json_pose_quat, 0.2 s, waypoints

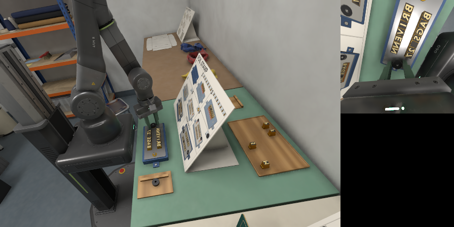R 278 4 41, 0 0 -100, -91 -41 0, 30. Base. Camera 370 -568 541, -1 78 -62, 98 -10 -14
{"arm": {"position": [0.278, 0.004, 0.041], "rotation": [0.001, 0.840, -0.542, 0.003], "gripper": 0.030}, "base": [0.000, 0.000, 0.000]}

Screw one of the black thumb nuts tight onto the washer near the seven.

{"arm": {"rotation": [0.003, 0.948, -0.319, -0.001]}}
